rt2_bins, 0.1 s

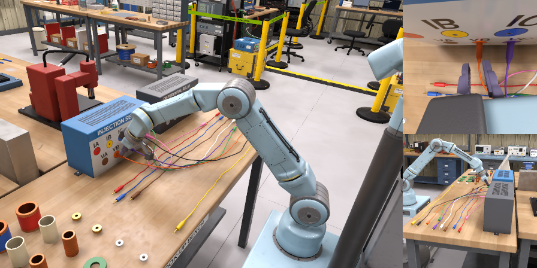R 721 119 964, 51 9 -85, 18 -98 0, 22. Camera 37 811 1596, 40 -77 -50, -87 -49 6

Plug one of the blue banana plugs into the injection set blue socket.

0 121 135 130 128 127 148 178
